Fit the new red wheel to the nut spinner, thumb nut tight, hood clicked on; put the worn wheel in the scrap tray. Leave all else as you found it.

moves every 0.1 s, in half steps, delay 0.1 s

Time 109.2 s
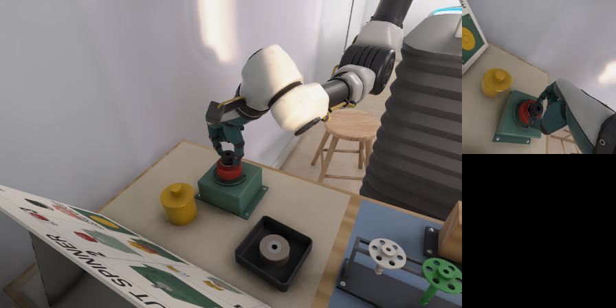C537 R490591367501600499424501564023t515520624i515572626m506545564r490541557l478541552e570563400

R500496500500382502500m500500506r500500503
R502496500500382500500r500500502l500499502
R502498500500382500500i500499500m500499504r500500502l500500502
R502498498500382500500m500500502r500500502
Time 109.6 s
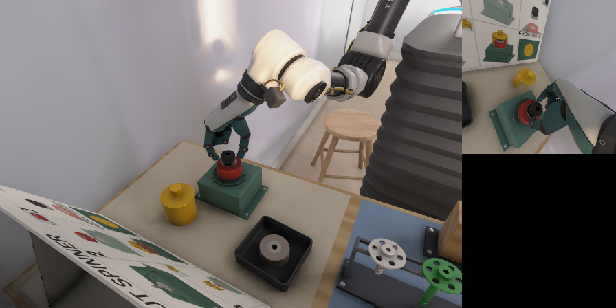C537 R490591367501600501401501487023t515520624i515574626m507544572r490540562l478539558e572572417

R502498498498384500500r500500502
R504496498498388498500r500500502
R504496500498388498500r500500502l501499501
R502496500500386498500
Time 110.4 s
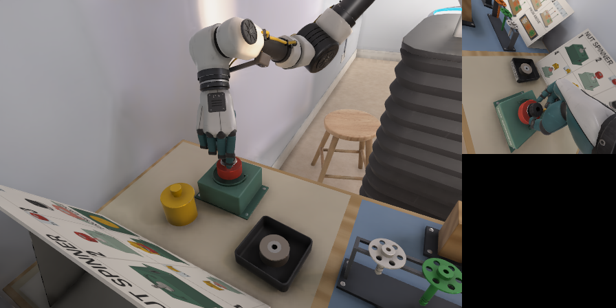C537 R491591367499600501516501401023t515520624i515573626m507544574r490540566l479539560e548559434

R504496500500398498500
R506494500500410498500
R506492500502434498500
R506492502502468500500
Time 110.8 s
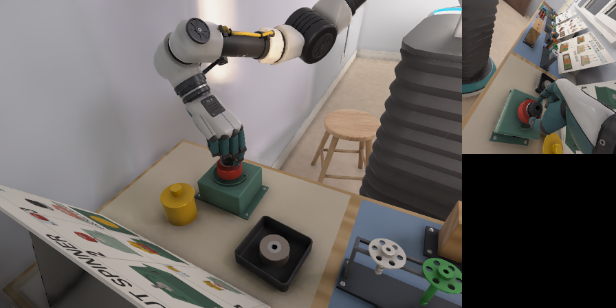C537 R490592367499600499577500436023t515520624i515573626m507544574r490540566l479539560e540545415

hold
hold
R504496502500500500500
hold
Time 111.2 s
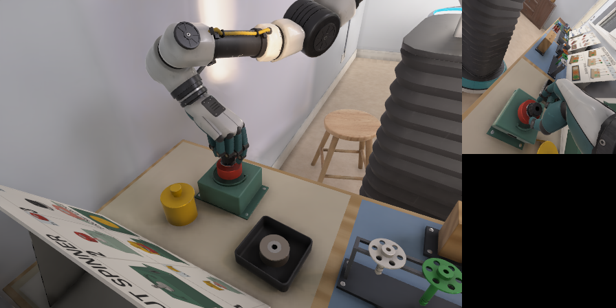C537 R491591367500600500585500448023t515520624i515573626m507544574r490540566l479539560e539541410

Rt500505500i500494500
R504496500500502500500
R504496500500504500500t500505500i500494500
R504496502500504500500t500499500i500494500
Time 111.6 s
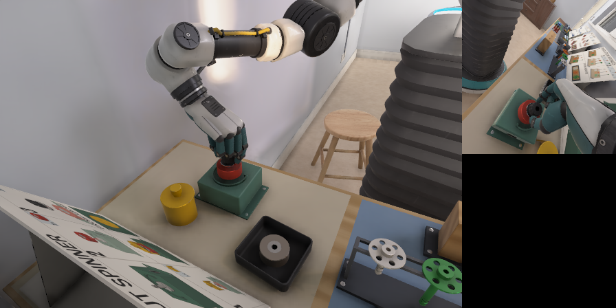C537 R491591367500600500585500448018t515523624i515569626m507544574r490540566l479539560e539541410

R504496500500504500500t500499500i500494500
R504496500500504500500t500501500i500498500
R504496502500504500500t501508499i501493498m500500499r500500499l500500499
R504496502500508500500t501512497i502490496m500500497r500500497l500500497
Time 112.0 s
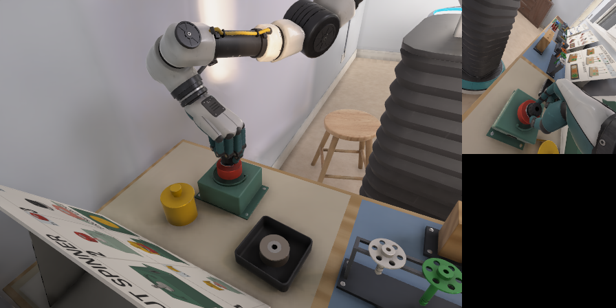C537 R491591367500600500584500445017t515523625i515565626m507544574r490540566l479539560e539541410

R504496502500514500500t501509498i501491497l501500497
R502496502500534502500t501510498i501490498m500500497r500500497
R502496502500558502500t502511498i501490498m500500497r500500497l501501497
R502496502500584500500t502511498i502489497m500500497
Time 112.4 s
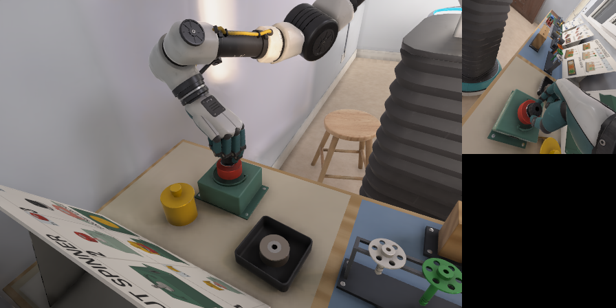C537 R491591367500600500576500435014t514525624i515565625m507544571r490540563l479539557e540545415

R502496502500602500500t502514497i502486496m500500497r500500497
R502496502500610500500t503516496i503484495m500500497r500500497l500500498
R504496500498610500500t504518495i503481493m500500497l500500498
R504496500498612500500t504519495i503480493m500500497r500501498l500500498
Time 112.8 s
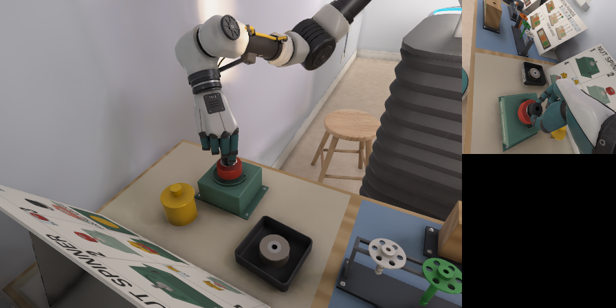C537 R490591367500600501521501402014t513526624i515565626m507544568r491540559l479540554e547558433

R504496500500616500500m500500497l500501498
R504496500500618502500r499501499
R504496500500616502500
R504496500500616502500t505519495m500501499r499501499l500501499
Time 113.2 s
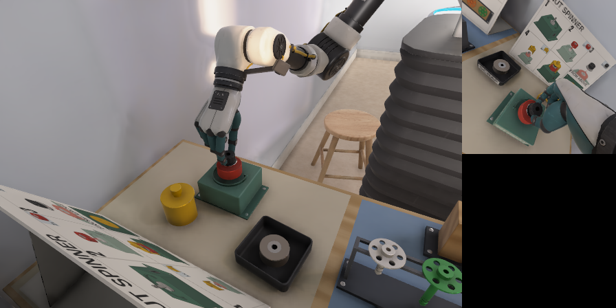C537 R490591367501600501445501417013t513526624i515564625m507544564r490541557l479540552e560568436

R504496500502616500500
R506496500502618500500
R506496500502616502500i503481494r500502499
R506496498502618502500
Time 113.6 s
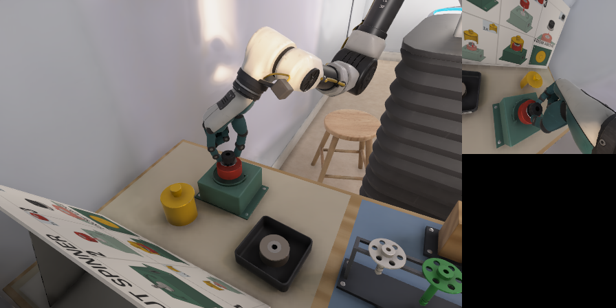C537 R490591368501600499401501483014t514526624i515565625m507545563r490542557l478541551e572572419

R506496498502618500500
R504496498502616500500
R504496498502614500500
R504496498502604500500
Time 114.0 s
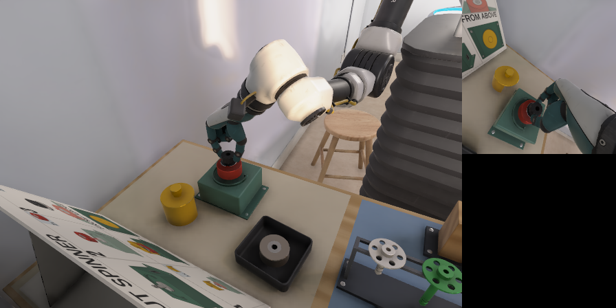C537 R490591368500600499420501561013t514527624i516565626m507545563r490543556l478541551e571565402

R504496498502588498500t505518495
R504496498502556498500
R504494498500524500500
R504494498500506500500
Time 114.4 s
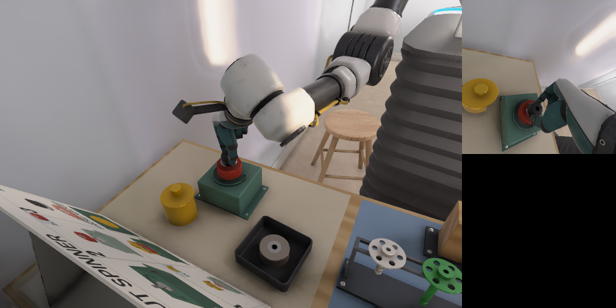C537 R491592368500600500469500595013t514527624i516565626m507545563r490543556l478541551e562552392

hold
hold
R502496498500498500500t503511498i501488497
R502496498500492500500t500502500i500498500
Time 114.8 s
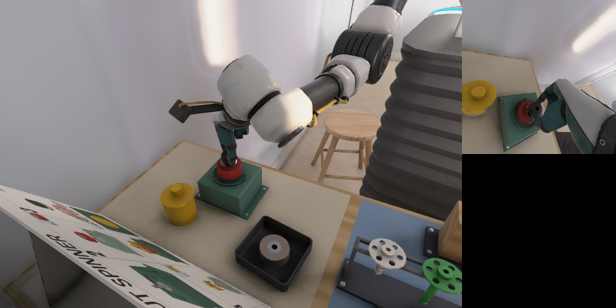C537 R491591368500600500471500596013t515527624i516565626m507545563r490543556l478541551e562552391

R502496498500468500500t500498500i500502500
R502496498500442500500t500496500i500503500
R502498500500414500500t501493499i501507499m500500502r500499501l500499501
R502498500500394500500t500494500i500506499m500499505r500500503l501498503
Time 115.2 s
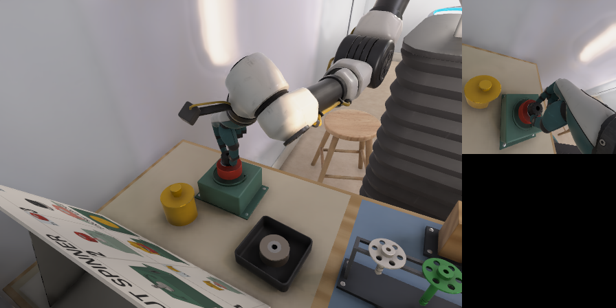C537 R490591367501600500452500588017t514525624i515569626m507545563r490543556l478541551e565556394

R504496502500384500500t500498500m500498507r500498506l500498505
R502494502500382502500i499501500m499499508r500499503
R502496500500382502500i500499500r500498506
R502498500500382500500m500500504l501500502
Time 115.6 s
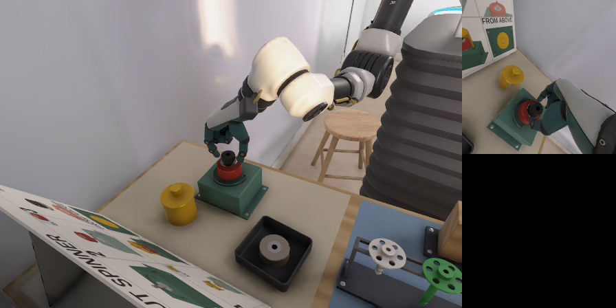C537 R490591367501600500404501529024t515520624i515574625m507543570r490541561l478539555e573569408

R502498498498382500500i500499500m500500502r500499505
R502496498498382500500r500500502l501500502
R504496500498384500500l500500502
R504496500500386498500
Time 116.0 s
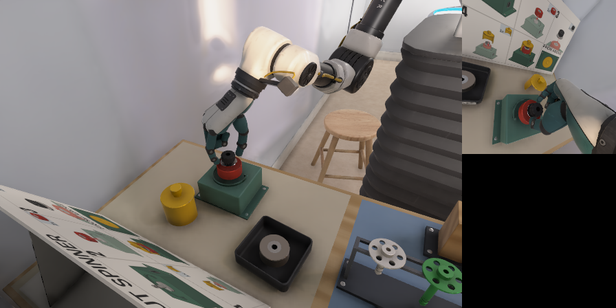C537 R490591367500600501415500448023t515520624i515573625m506543574r490540566l479539557e568572427

R504498500500388498500l500500502
R502496498498388498500
R502496500498388498500
R502494500500388498500
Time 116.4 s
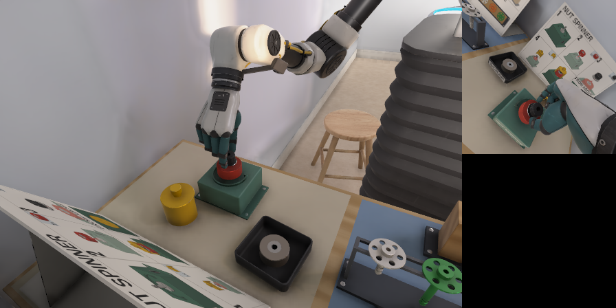C537 R491592367499600501478501403023t515520624i515573625m506543574r490540566l479539560e554564438

R502496500500390498500
R502496498500390496500
R504496500500398498500
R506492500500410498500
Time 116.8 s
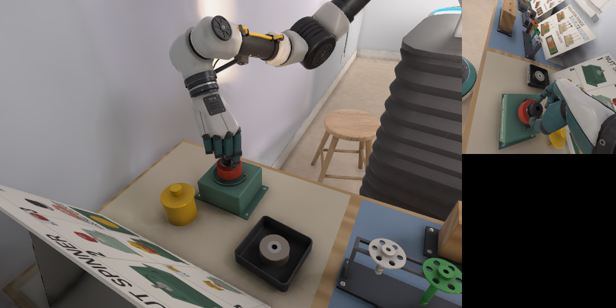C537 R490592367499600501552501415023t515520624i515573625m506543574r490540566l479539560e543553424

R506492502500436500500
R506492502502468500500
R504496504502490500500
hold
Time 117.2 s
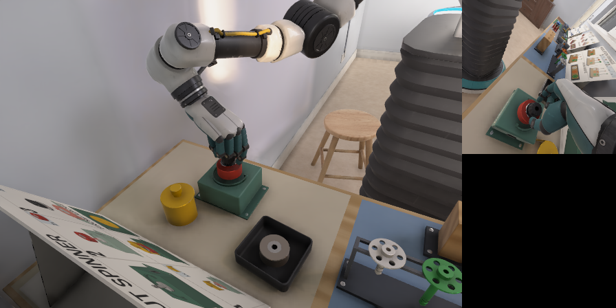C537 R491591367499600500585500447023t515520624i515573625m506543574r490540566l479539560e539541410

hold
R504496500500502500500t501505500i500495500
R504496500500504500500
R504496500500506500500i500495500
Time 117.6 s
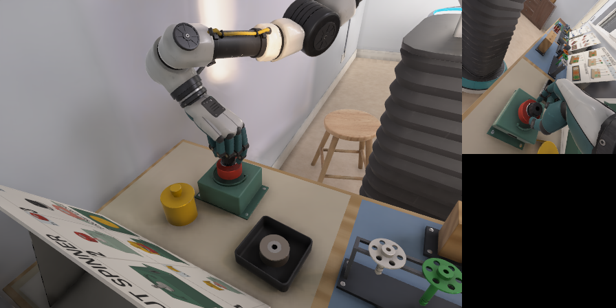C537 R491591367500600500585500448022t515521624i515573625m506543574r490540566l479539560e539540409

Rt500504500i500495500
R504496502500504500500t500499500i500495500
R504496502500506500500i500495500
R504496500500508502500t500503499i500497499
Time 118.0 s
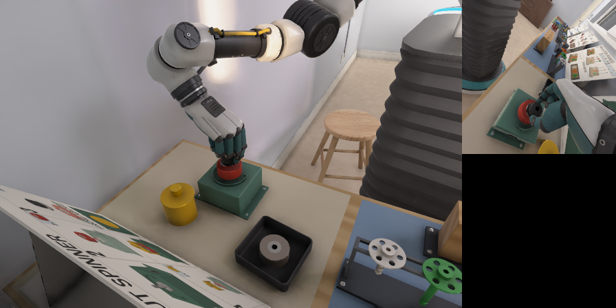C537 R491591367500600500584500445016t515524625i515567626m506543574r490540566l479539560e539541410

R504496502500514502500t501509498i501493498m500500499r500500499l500500498
R502496502500534500500t501511498i501492497m500500497r500500497l501500497
R502496502500558500500i501492498
R502496502500584500500t502510498i501491497m500500497r500500497l501501497
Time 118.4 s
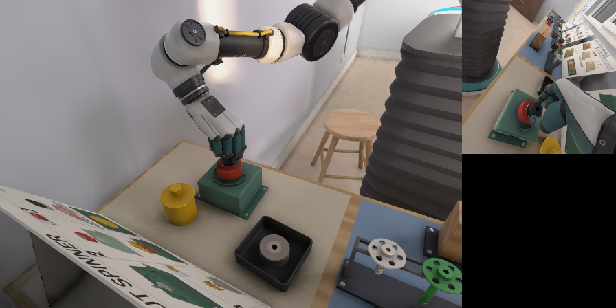C537 R491591367500600500576501435014t514525624i515565625m506543573r490540565l479539558e540545415

R504496502500600500500t502512498i501488497m500500497r500500497
R504496500498608500500t503514497i502486496m500500497l500500498
R504496500498610500500t503516496i502483495m500500497r500500497l500500498
R504496500498614500500t504518495i503482494m500500497l500500498
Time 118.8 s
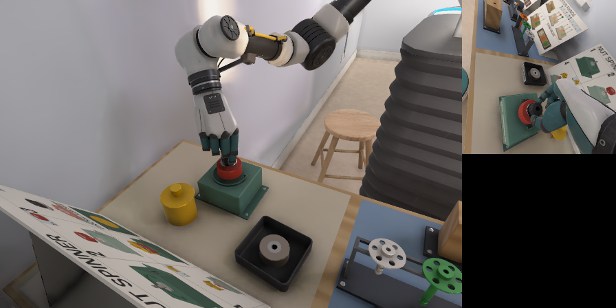C537 R490591367500600501521501402013t513526624i515565625m506544569r490540561l479540555e547558433

R504498500500616500500m500500497r500501497l500501498
R504496498500616502500m500500497l500501498
R504496498500616502500
R504496500500616502500t505517495m500501498r500501498l500501498
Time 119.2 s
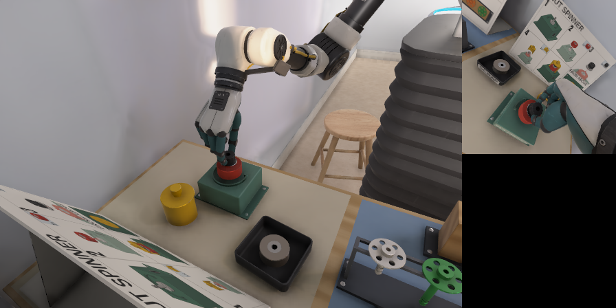C537 R490592367501600500444501417013t513527624i515565625m506544565r490541558l479541553e560568436

R504496500502616500500
R504496500502618500500
R504496498504616500500m500501499r499501499
R504496498504616500500
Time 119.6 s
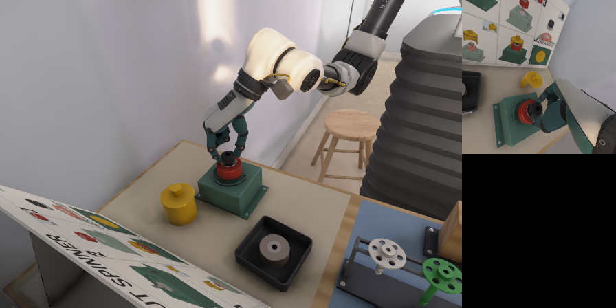C537 R490592368501600499401501484013t514527624i516565625m506545563r490542556l478542551e572572419

R504496498504618500500
R504496498502616500500
R504496498502616500500
R504496498502604500500
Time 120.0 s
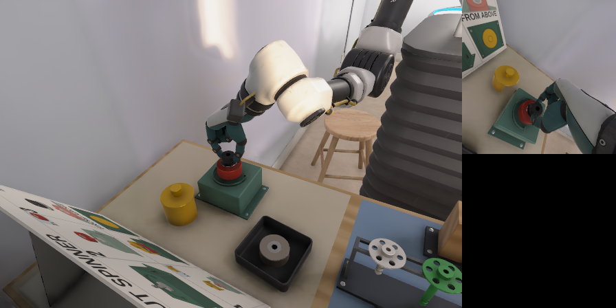C537 R490592368501600499421501561014t514527624i516565625m506545563r490542556l478542551e571564402

R504494498502588500500
R504494498502556500500
hold
Rt506517496i502483495r500501500
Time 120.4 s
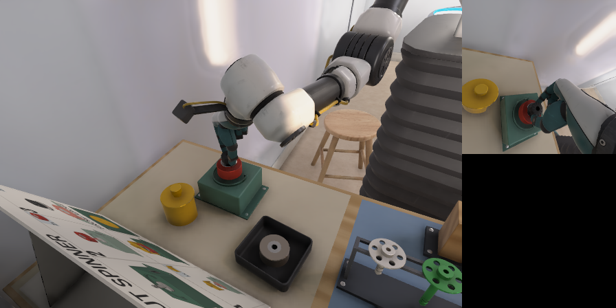C537 R491592368500600499469500595014t514527624i515565625m506545563r490542556l478542551e562552392

hold
hold
R504496500500498500500t503510497i502489497
R502496500500492500500t499501499i500498499
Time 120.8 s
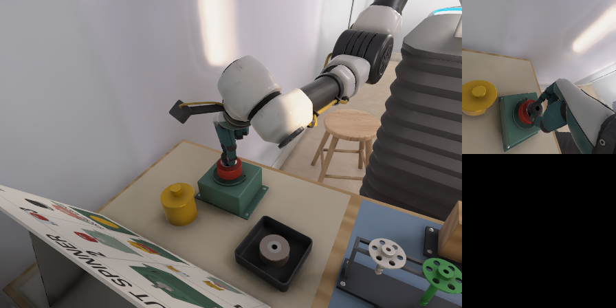C537 R491592368500600500471500596014t515527624i515566625m506545563r490543556l478542551e562552391

R502496500500470500500t499498500i501501500r500499500
R502496498500442500500t499496500i500503500
R502496498500414500500t500495500i501505500m500500502r500499501l500499501
R502496500500394500500i500505500m500499505r500500503
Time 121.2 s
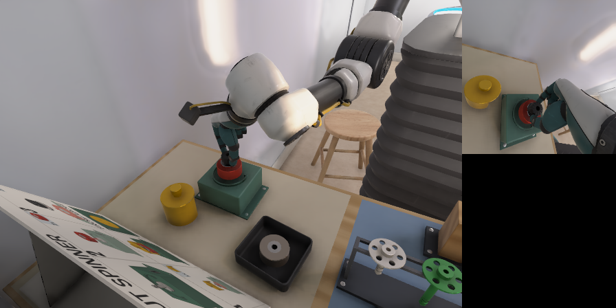C537 R490592367500600499452501588017t515525624i515568625m506545563r490542556l478542551e565557394

R504496502500384500500m500499506r500499504l501498505
R502496502500382500500m500500506r500499507l501499504
R502498500500382502500m500500506l501498504
R502498500500382502500m500499505r500499505l500500504
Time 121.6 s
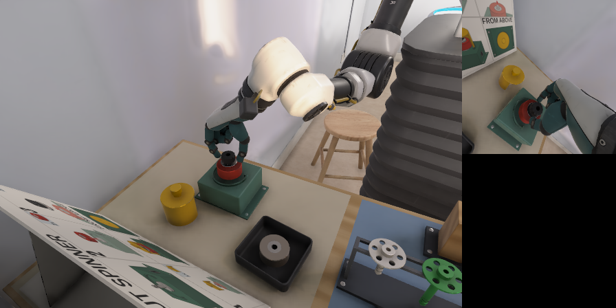C537 R491592367501600500404501529023t515521624i515573625m506544569r490541560l479539555e573569408

R502498500500384500500m500499504r500500502l500500504
R502496498498382500500r500500502
R504496498498384498500i500499500r500500501
R504496500498386498500
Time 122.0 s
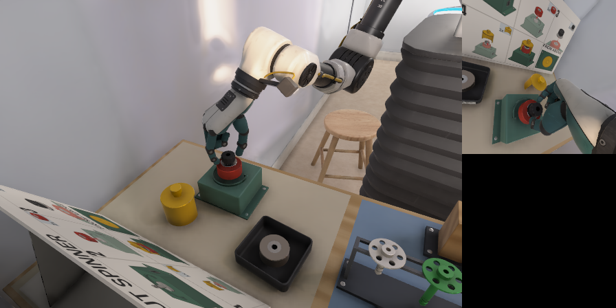C537 R490592367500600501414501448023t515520624i515573625m506543574r490541565l478539559e568572427

R504496500500388498500
R502496500498388498500
R502496498498388498500
R502496500498388498500
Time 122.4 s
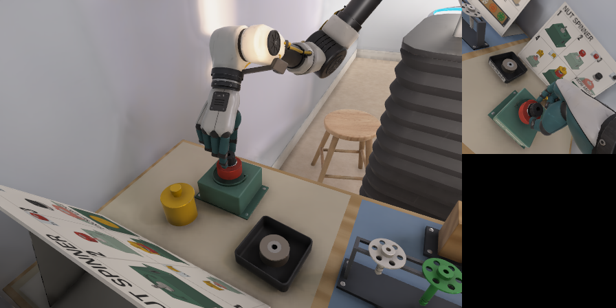C537 R491592367499600502478501403023t515520624i515573625m506543574r490540566l478539560e554564438

R502496500500388498500
R502496500500390498500
R504494500500400498500
R506494500500410498500
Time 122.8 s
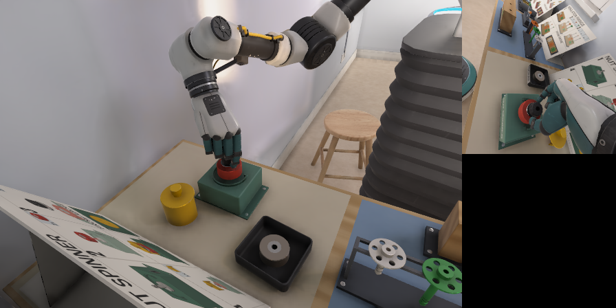C537 R490592367499600501552501415023t515520624i515573625m506543574r490540566l478539560e543553424

R506494502500434498500
R506492502502468500500
hold
hold
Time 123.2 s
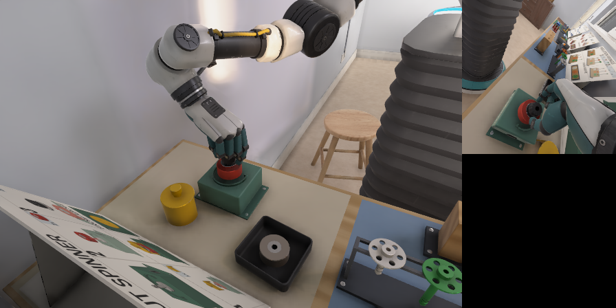C537 R490592367500600500585500447023t515520624i515573625m506543574r490540566l478539560e539541410

R504496500500500500500
hold
hold
hold
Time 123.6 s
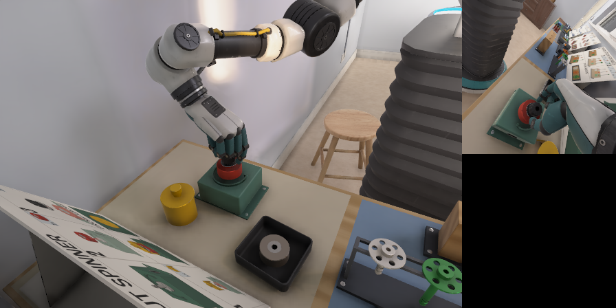C537 R490592367499600500585500448023t515520624i515573625m506543574r490540566l478539560e539541409

hold
R506496504
hold
hold
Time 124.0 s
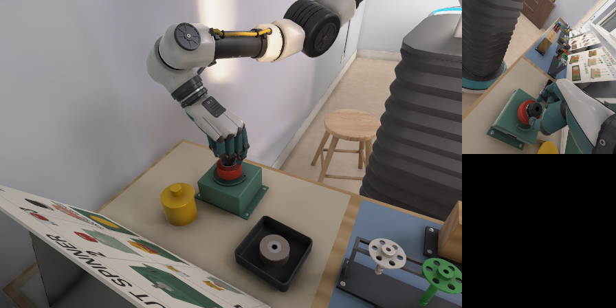C537 R491592367500600500585500448023t515520624i515573625m506543574r490540566l478539560e539541410

hold
R504496500500502500500t501504501i500495500
hold
R504496502500504500500t500504500i500495500
R502496502500504500500t500505500i500495500
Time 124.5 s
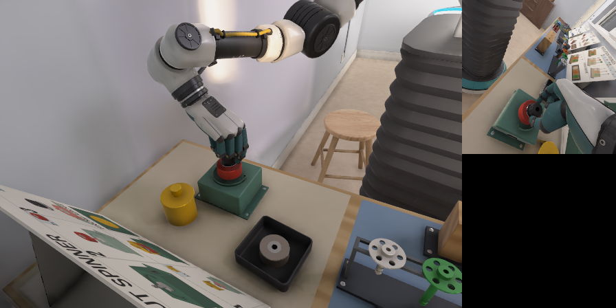C537 R491592367500600500585500447018t515523625i515569625m506543574r490540566l478539560e539541410

R504496502500504500500t500501500i500495500
R504496500500506500500i500495500
R504496500500508500500t500505499i500495499
R504496500500514500500t501514497i501490497m500500497r500500498l501500498
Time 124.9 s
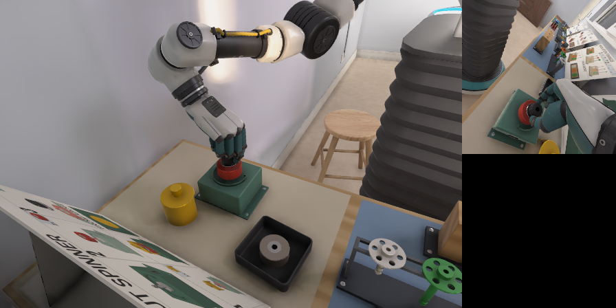C537 R491592367500600500583500444016t515523625i515566626m506543574r490540566l478539560e540542411

R502496502500534502500t502521494i502483494r500500497
R502496502500558502500t503521494i503483494m500500497l501500497
R502496502500584500500t503518495i503484495m500500497r500500497
R502496502500600500500t503520495i503481494m500500497r500500497l501500498
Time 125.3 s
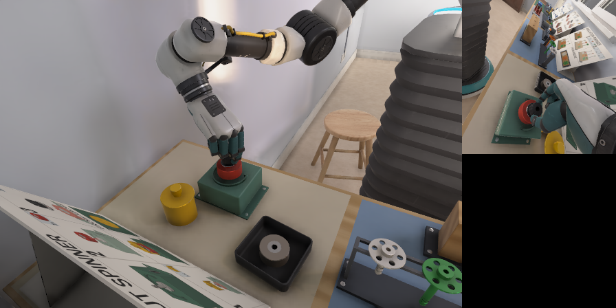C537 R491592367499600501563501422013t514526624i515565625m507544571r490540563l479539557e542549419

R504496502498610500500m500500497l501500498
R504496500498612500500t504520495m500500497r500500497l500500498
R504496500500612500500m500500497l500500498
R502498500500614500500
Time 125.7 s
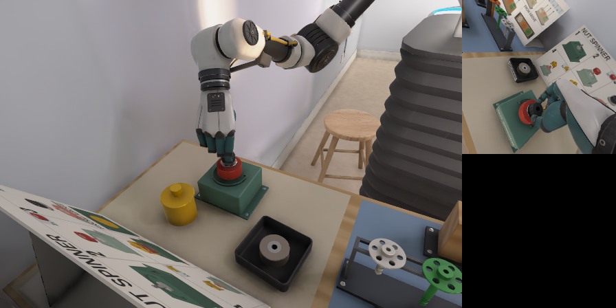C537 R491592367501600501492501400013t513527624i515566626m507544567r490540560l479539555e550561437

R504498500500616502500m500500497r500501497l500501498
R504496500500616502500
R504496500502616502500
R504496500502618500500t505519494m500501498r500501499l500501499
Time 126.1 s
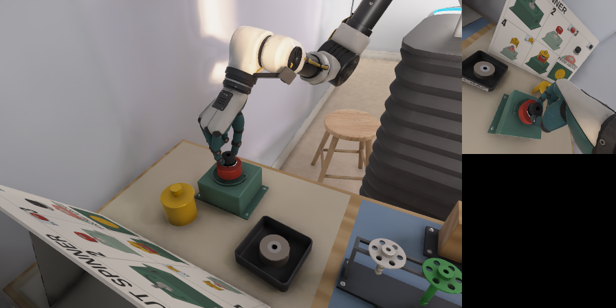C537 R490592367501600500422501437013t513527624i515566626m507544564r490541557l479540552e564570433

R504496500502618500500
R504496500502618500500
R504496500504616502500r499501499l500501499
R504496500504618500500
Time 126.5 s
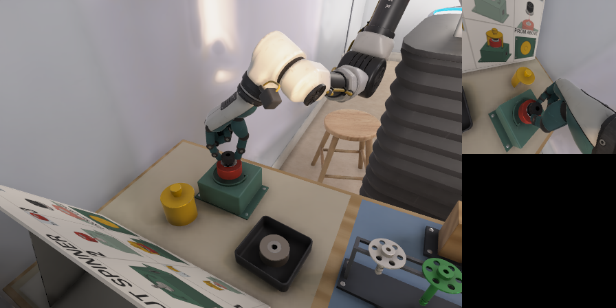C537 R490592368501600499401501514013t515527624i515566626m507545562r490542557l478541552e573571414

R504496498502618500500
R504496498502616500500
R504496498502602500500
R504496500502586500500
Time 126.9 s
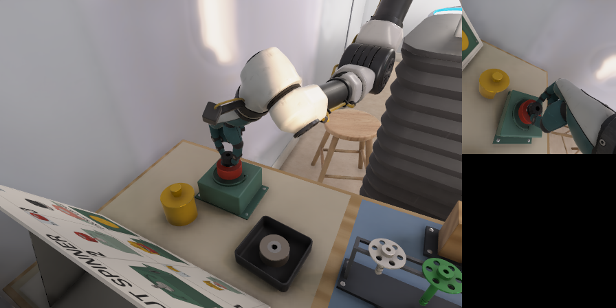C537 R491592368500600499442501581013t515527624i515566626m507545562r490542556l478542551e568561398

R504494500502556498500
hold
R504494500500506500500t503517495i503482494r500501500
Rt502511497i502487496
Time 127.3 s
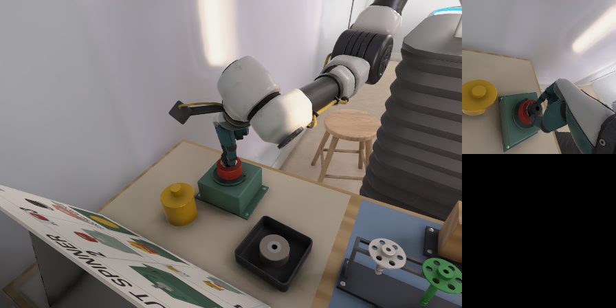C537 R491592368500600500471500596013t515527624i515566626m507545562r490542556l478542551e562552392

R504496500500500500500t502508498i501490497
Rt501505499i501494499
R502496500500498500500t500502500i500499500
R502496500500486500500t500499500i500502500r500499500
R504496500500460500500t500497500i500503500
